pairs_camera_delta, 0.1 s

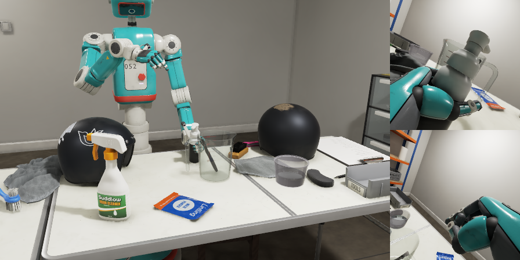R -91 -188 1060, 68 70 21, 51 -25 -82, 0, tips 16 31 54, 11 34 83, 4 29 50, -6 26 46, -15 25 41. L -7 55 1215, -39 30 -87, -90 9 43, 22, tips 19 -7 83, 16 -48 83, 3 -30 74, -7 -28 72, -17 -31 69. Camera 468, 0 -96 -28

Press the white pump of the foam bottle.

R: position x=+6 y=-1 z=-1 rotation rx=+0.6 ry=+0.2 rz=+1.1 thumb thumb_x=-1 thumb_y=-1 thumb_z=-1 index index_x=+0 index_y=-1 index_z=-1 middle middle_x=+0 middle_y=+0 middle_z=+0 ring ring_x=+0 ring_y=+0 ring_z=-3 little little_x=+0 little_y=+0 little_z=-1 | L: position x=+1 y=-11 z=-3 rotation rx=+0.1 ry=-0.3 rz=-0.6 grip=-15 thumb thumb_x=-7 thumb_y=-18 thumb_z=-1 index index_x=+0 index_y=+3 index_z=+0 middle middle_x=+0 middle_y=+10 middle_z=-12 ring ring_x=+2 ring_y=+11 ring_z=-11 little little_x=+6 little_y=+11 little_z=-8
